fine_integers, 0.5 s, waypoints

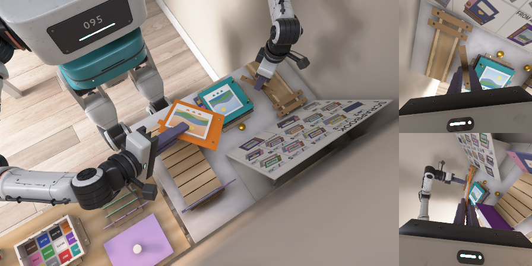R 474 46 262, -17 87 -47, 26 -42 -87, 5. L 429 399 93, 0 0 -100, 47 -88 0, 19. Base. Camera 664 -62 859, -25 22 -94, 57 82 4
47396,4593,26243,-20210,-3749,72,493,42871,39944,9303,-30457,-7608,-83,1876,0,0,0

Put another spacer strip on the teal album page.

45899,5085,24598,-19353,-1140,785,0,39922,34861,8639,-31418,760,89,915,-25,2,-2
